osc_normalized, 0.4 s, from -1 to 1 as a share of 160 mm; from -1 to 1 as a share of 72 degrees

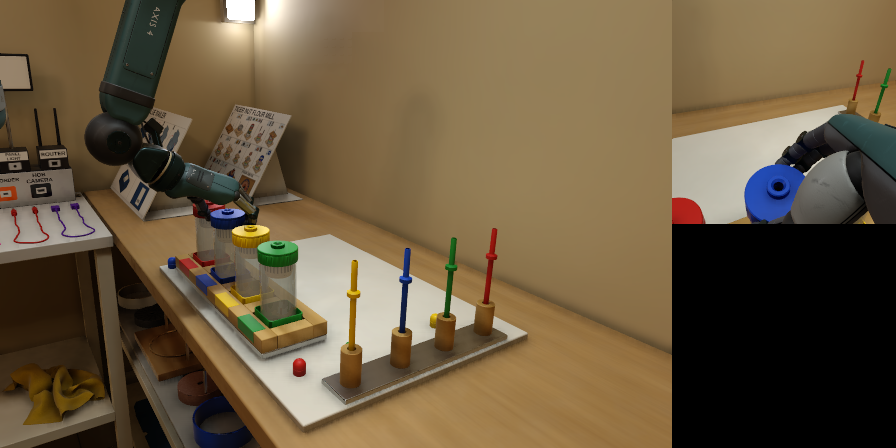R 461 31 157, 42 48 -77, 76 -65 0, 54, tips 16 12 125, 22 80 126, 4 81 125. Base. Camera 137 -797 418, 53 80 -30, 84 -55 2

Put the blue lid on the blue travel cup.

[0.008, 0.014, -0.001, -0.217, 0.134, 0.218, -0.37, -0.005, -0.039, 0.001, 0.001, 0.039, 0.001, -0.001, 0.031, 0.000, 0.000, 0.000, 0.000]
